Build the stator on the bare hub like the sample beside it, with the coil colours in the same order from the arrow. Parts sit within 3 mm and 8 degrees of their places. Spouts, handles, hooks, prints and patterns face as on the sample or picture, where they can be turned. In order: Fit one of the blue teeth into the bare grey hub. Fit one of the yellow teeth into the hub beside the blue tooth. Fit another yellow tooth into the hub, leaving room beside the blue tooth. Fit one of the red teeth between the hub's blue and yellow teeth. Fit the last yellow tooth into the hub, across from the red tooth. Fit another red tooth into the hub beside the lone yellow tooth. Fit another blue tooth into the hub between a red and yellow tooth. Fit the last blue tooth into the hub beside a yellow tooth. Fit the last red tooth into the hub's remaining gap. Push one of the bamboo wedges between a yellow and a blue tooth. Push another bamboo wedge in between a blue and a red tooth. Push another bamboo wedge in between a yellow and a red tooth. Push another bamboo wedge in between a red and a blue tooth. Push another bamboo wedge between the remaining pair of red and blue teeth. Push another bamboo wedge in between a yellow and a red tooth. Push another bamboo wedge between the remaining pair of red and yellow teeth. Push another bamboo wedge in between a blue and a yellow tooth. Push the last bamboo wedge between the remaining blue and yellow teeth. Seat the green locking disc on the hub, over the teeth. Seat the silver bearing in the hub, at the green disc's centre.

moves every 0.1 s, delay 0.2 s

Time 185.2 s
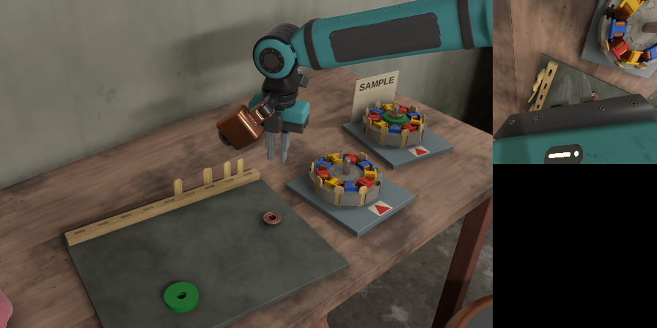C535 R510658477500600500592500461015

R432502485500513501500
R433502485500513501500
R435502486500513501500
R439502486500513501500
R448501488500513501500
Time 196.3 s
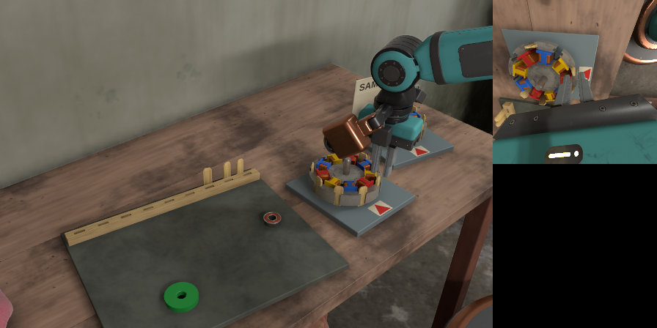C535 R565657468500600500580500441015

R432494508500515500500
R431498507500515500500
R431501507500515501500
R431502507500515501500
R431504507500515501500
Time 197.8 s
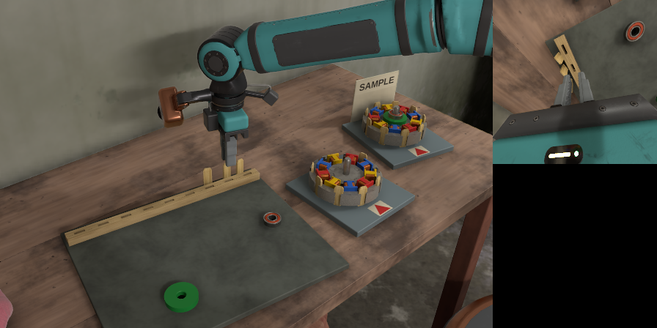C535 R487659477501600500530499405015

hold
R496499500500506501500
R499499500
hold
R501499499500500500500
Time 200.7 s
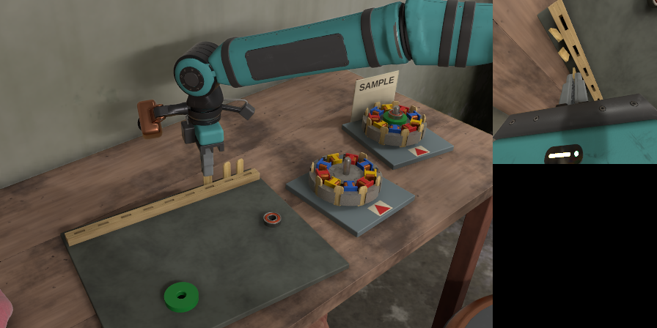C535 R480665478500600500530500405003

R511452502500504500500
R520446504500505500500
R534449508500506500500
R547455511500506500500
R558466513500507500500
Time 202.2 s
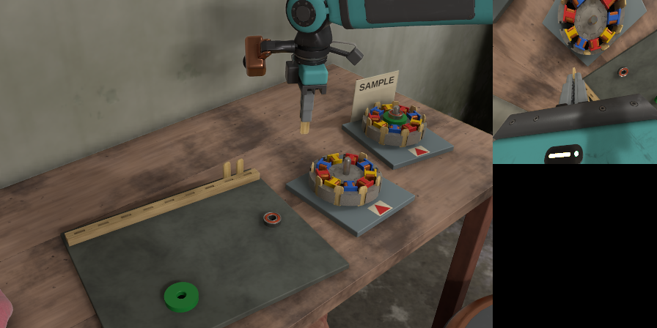C535 R536642491499600500507500400003

R543523510501506499500
R528527506501505499500
R516528503500504500500
R507524501500502500500
R503518499
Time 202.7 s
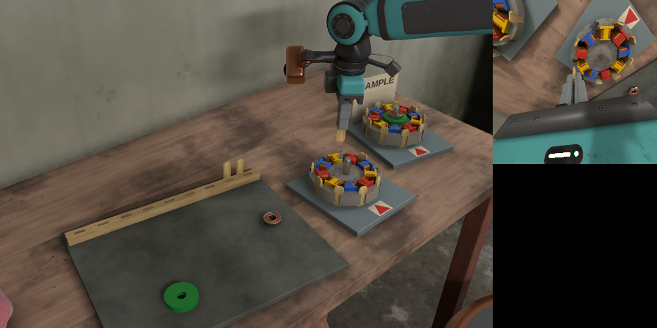C535 R552651495500600500500500400003

R501510499
hold
hold
hold
hold
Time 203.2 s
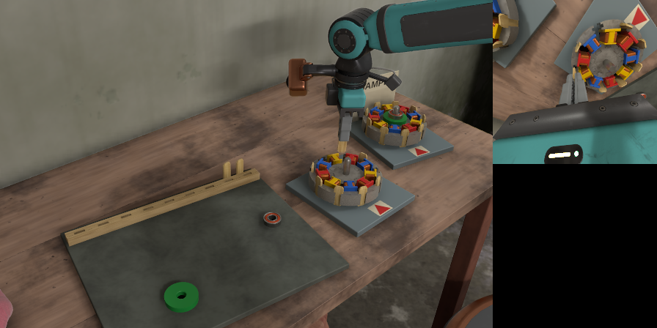C535 R552656495500600500499500400002

hold
R501501499
R501503499
R501505499
R501505500
R501505500
R501505500
R501506499
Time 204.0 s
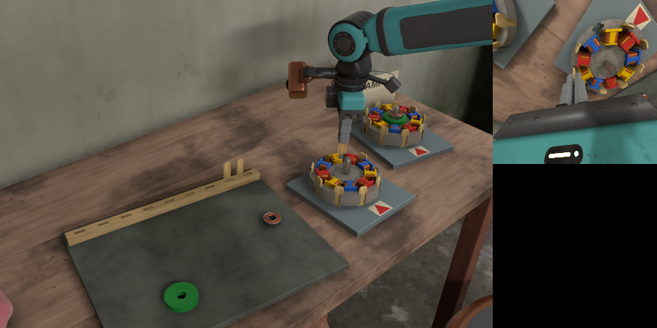C535 R552658495500600500499500400002

R501507499
R501507500
R501507500
R501507500
R501507500
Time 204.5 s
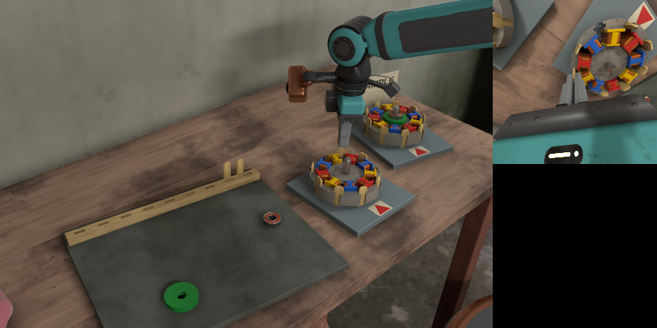C535 R552660495500600500499500400002

hold
hold
hold
hold
R501499499
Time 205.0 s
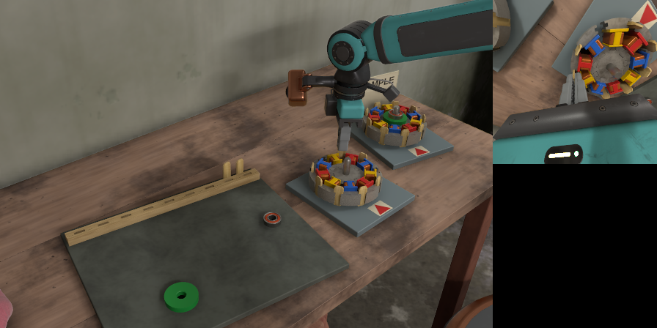C535 R552662495500600500499500400002

R501499499500500500512
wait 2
R501498500
R501497500
R501492500
R501486499
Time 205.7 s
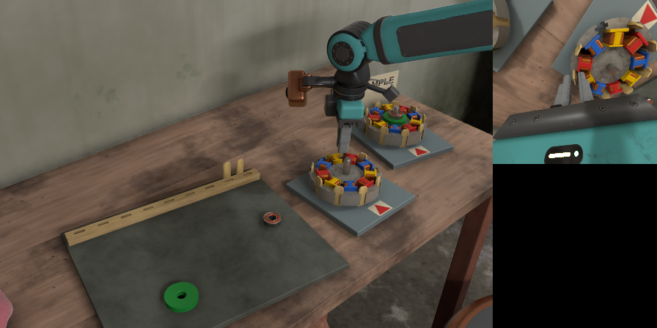C535 R552663495500600500499500400014

R501483499
R501483500
R501488503
R501493507
R501499507
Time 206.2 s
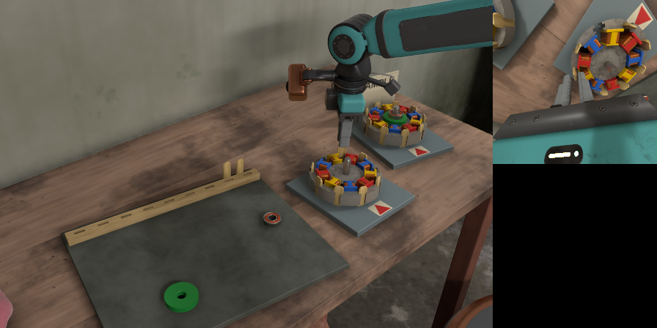C535 R552658495500600500499500400014

R501503506
R501506503
R501509501
R501511500
R501512500
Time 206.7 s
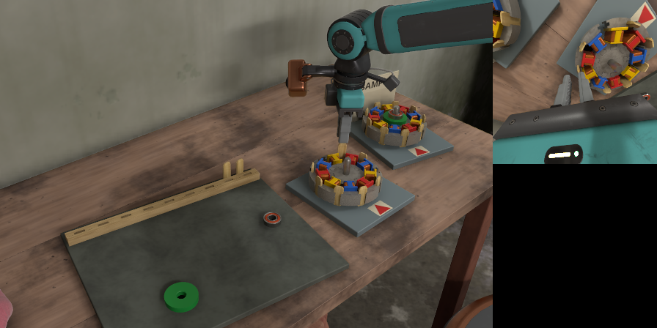C535 R552658497500600500499500400014

R501513500
R501513500
hold
R501505499
hold
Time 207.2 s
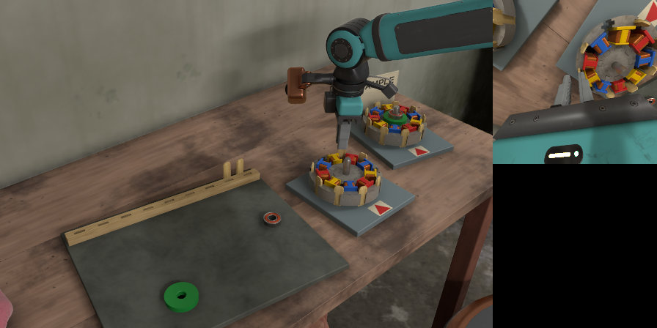C535 R552663498500600499499499400015

hold
R501501499
R501498499
R501494499501499500500
R499490499501497501500
R491487497501493501500
R480486495500488501500
R465489491500485500500
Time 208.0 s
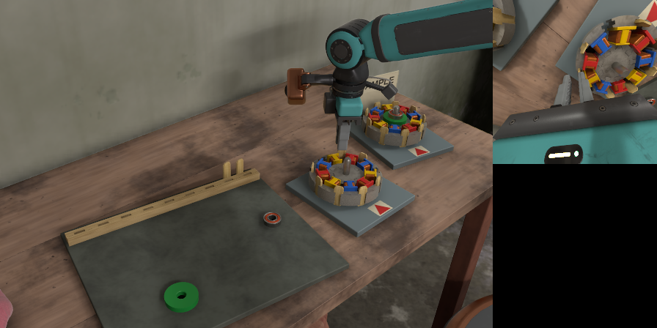C535 R552662497500600500501500400014

R452492488500484500500
R442495486500484500500
R437497484500484500500
R435499483500484500500
R434501483500484500500
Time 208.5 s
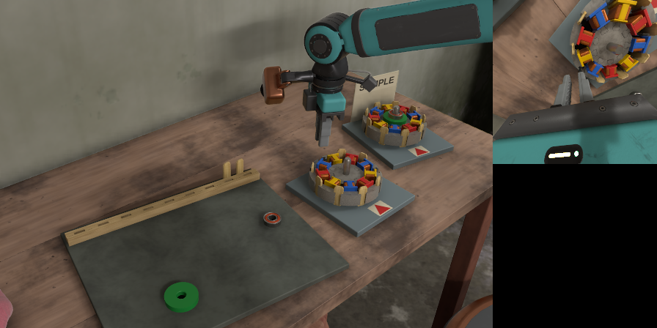C535 R536658494500600500520500402014

R434502483500484501500
R434502484500484501500
R438502484500484501500
R442501486500484501500
R451501488499484500500
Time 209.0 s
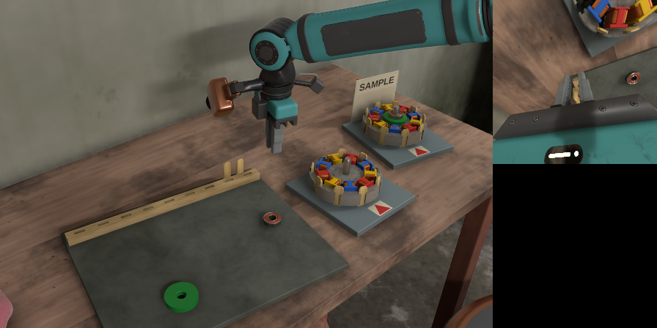C535 R509659488500600501541500409014

R460501490499484500500
R471500493500484500500
R481500494500485501500
R490499496500489501500
hold
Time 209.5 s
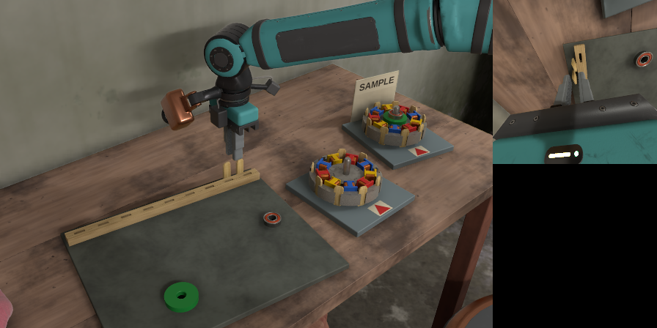C535 R492660484501600500560500420014

hold
hold
hold
R501506499500497500500
R500513499500495500500
R500517499500495500500
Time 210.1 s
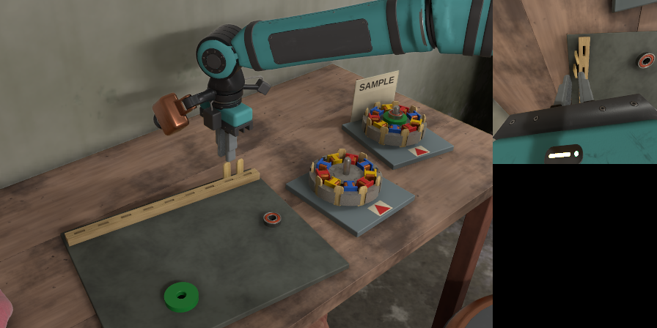C535 R490660483500600500566500425014

R500516499
R501511500
hold
hold
R501499499
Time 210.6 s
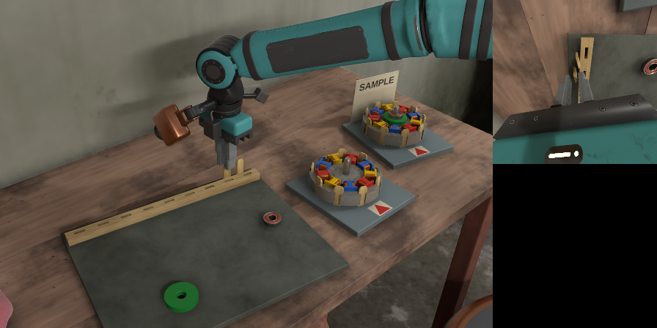C535 R490666483500600500570500428014

R501499499500500500485
hold
hold
hold
hold
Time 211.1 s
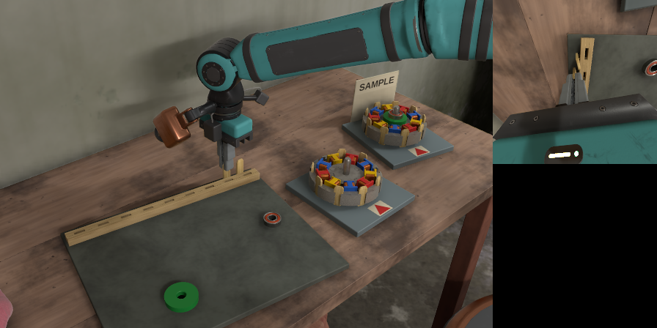C535 R490667483500600500570500428003

hold
R501497500
R501493500
R501486499
R501472499
R502460499
R506452500
R513451502500501500500
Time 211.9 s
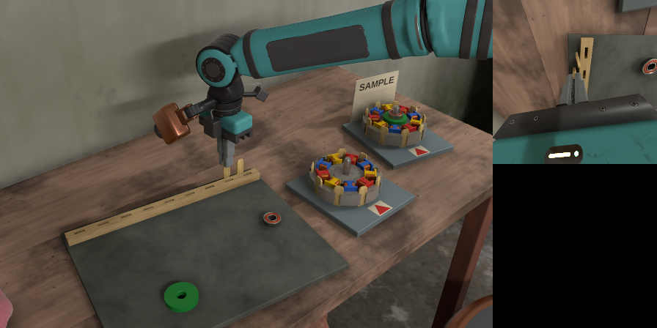C535 R490662483500600500570500428003

R528459504500502500500
R542469506
R557484508500502500500
R567494510500502500500
R572505511500503500500
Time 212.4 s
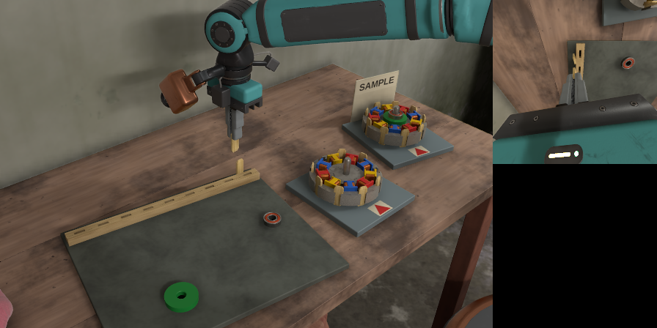C535 R498646484500600500569500427003

R573511511
R571515510501503500500
R567516510
R558517508500502499500
R547516507500502499500
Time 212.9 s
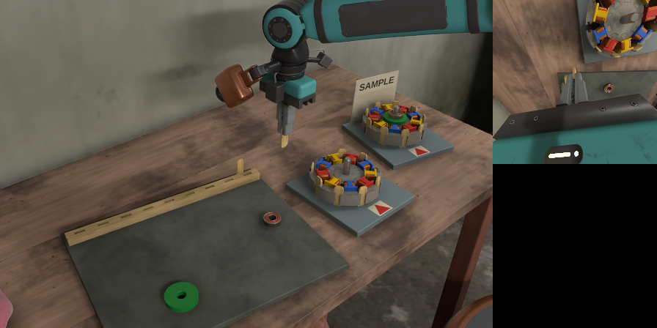C535 R525649489499600500566500425003

R532515504500503499500
R520512502
hold
R505503500
hold
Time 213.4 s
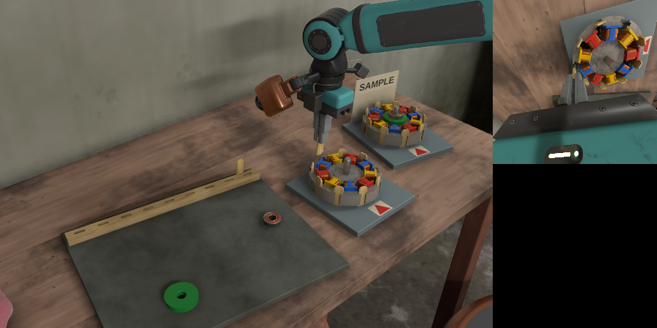C535 R540656491500600500564500423003

hold
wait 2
R501500499
R501501499
R501503499
R501504500
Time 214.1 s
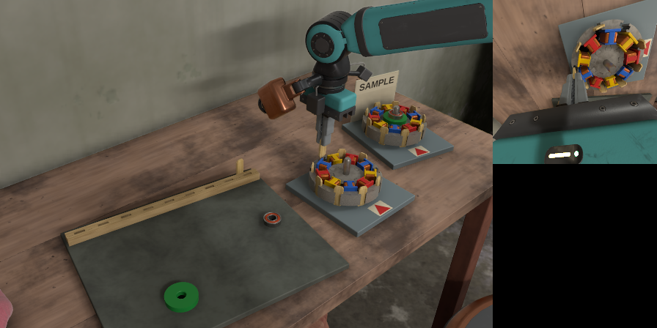C535 R541657491500600500564500423003

R501505500
R501506500
R501506499
R501506499
R501506499
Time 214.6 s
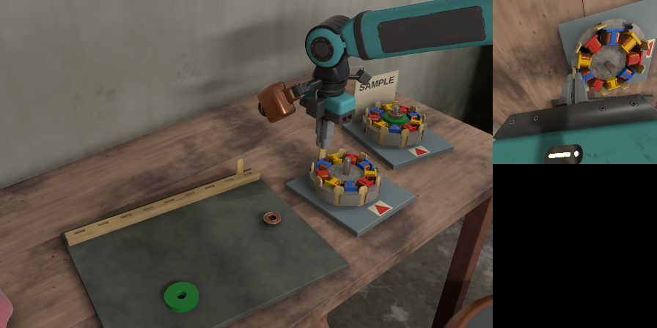C535 R541659491500600500564500423003

R501507499
R501508499
R501508500
R501506500
hold
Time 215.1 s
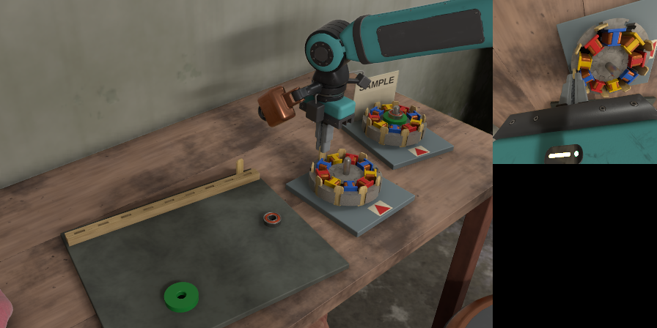C535 R541661491500600500564500423003

hold
hold
R501500499
R501498499500500501512
hold
hold
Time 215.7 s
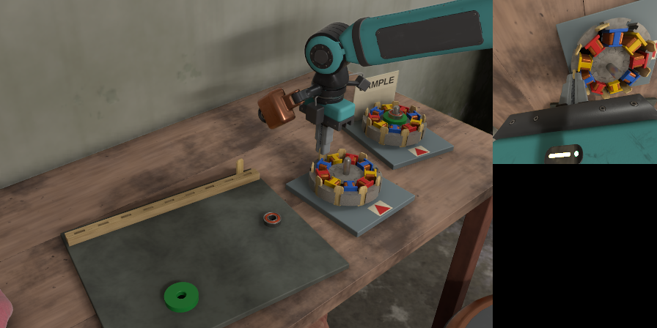C535 R541662491500600500564500423013

hold
R501497500
R501492500
R501486500
R501483499
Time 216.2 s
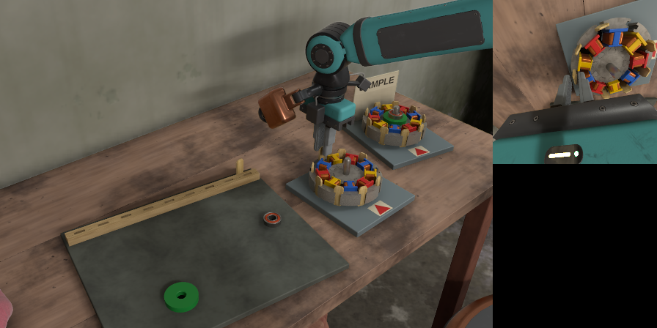C535 R541661491500600500564500423015

R501484500
R499489502
R496494505
R495498505
R496502504
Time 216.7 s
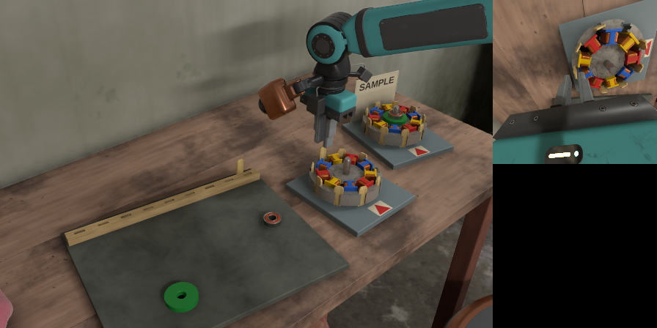C535 R541657492500600500564500423015

R499506502
R500510501
R501512500
R501513500
R501515499
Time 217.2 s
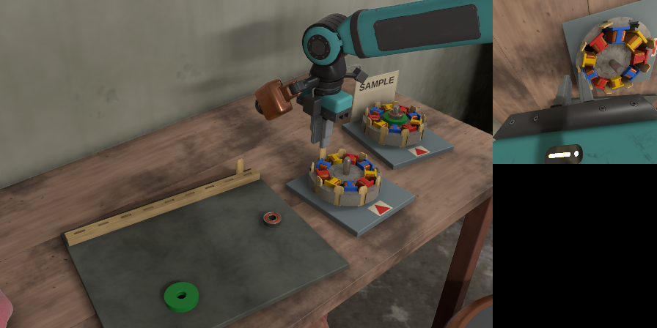C535 R539659493500600500564500423015

R501515499
R501512499
hold
hold
hold
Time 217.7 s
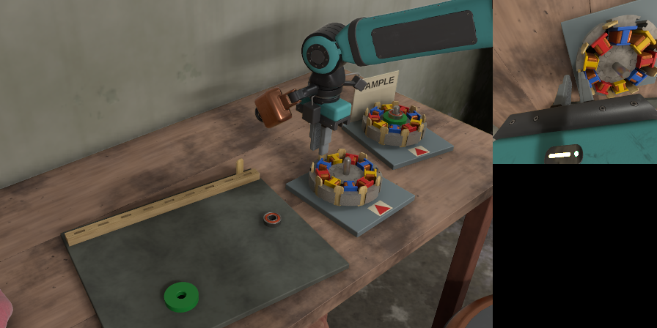C535 R539663493500600500564500423014

R501501499
R501497499
R499493499
R496489499501498500500
R487486497
R475487495500497500500
R460491493500497500500
R448496491500497500500
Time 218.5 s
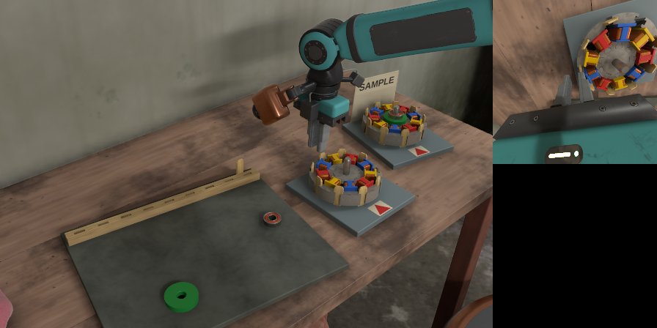C535 R536660492500600500565500424015

R439499489500496500500
R436501488
R439501488500497501500
R444501489500497501500
R453500491500497501500
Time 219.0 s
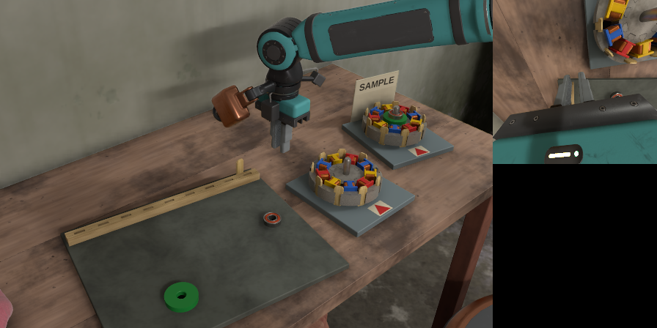C535 R513659489501600500568500427015

R461500493500496501500
R472500495
R481500496500497500500
R490500497500498500500
hold
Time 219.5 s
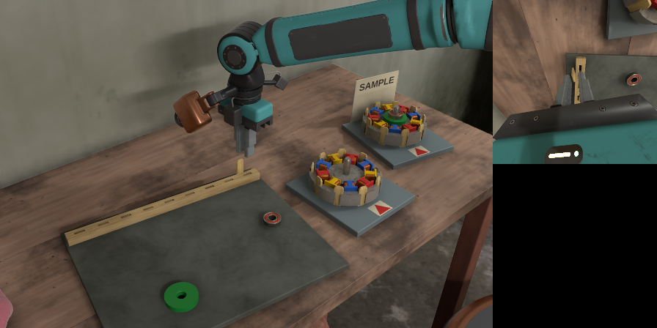C535 R498660486500600500571500430015

hold
R501498500
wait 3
R501506499500503500500
R500513499500505500500
R500517499500505500500
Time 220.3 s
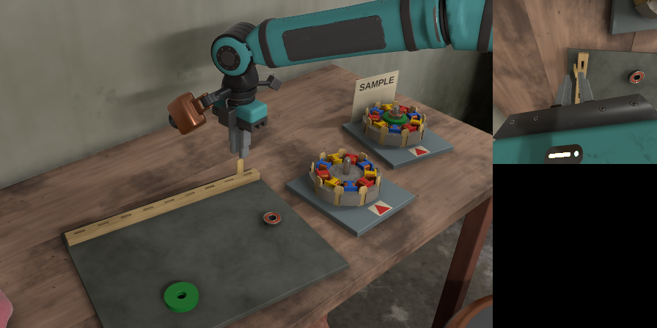C535 R497660486500600500572500431015

R500516499
R501511499
hold
hold
hold
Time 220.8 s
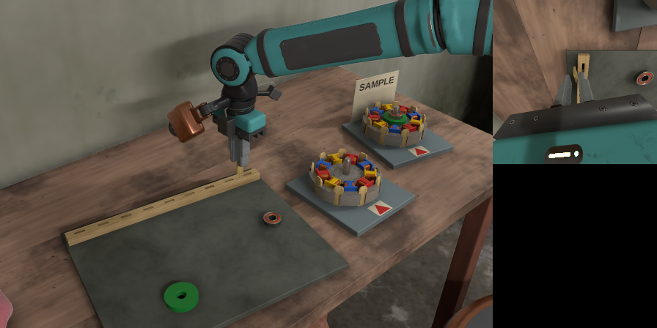C535 R496666486500600500569500427015

R501499500500500500485
hold
hold
hold
hold
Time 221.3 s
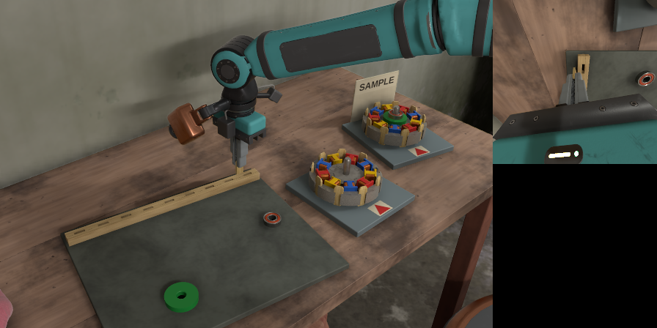C535 R496667486500600500569500427003

hold
R501498499
R501493499
R501486499
R503475499500497501500
R507466499500493501500
R520462499500487500500
R535462498500482500500
